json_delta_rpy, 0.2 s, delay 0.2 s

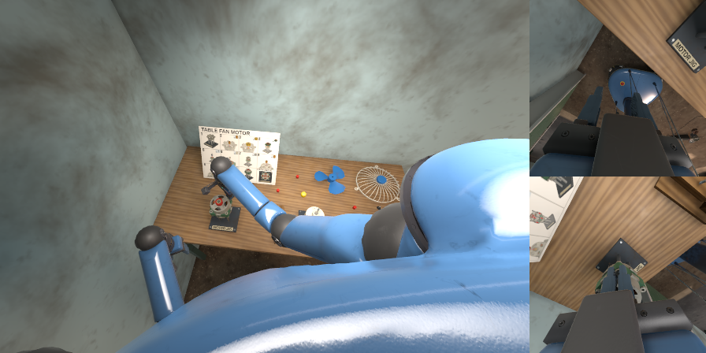R 525 -16 970, 0 1 -100, -91 -42 0, 8. L 358 243 949, 0 0 -100, 2 -100 0, 52. Base. Camera 95 -24 1757, 50 -19 -84, -35 -94 0

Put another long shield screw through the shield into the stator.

{"right": {"position": {"x": 0.1, "y": 0.0, "z": -5.1}, "grip": 0.00}}
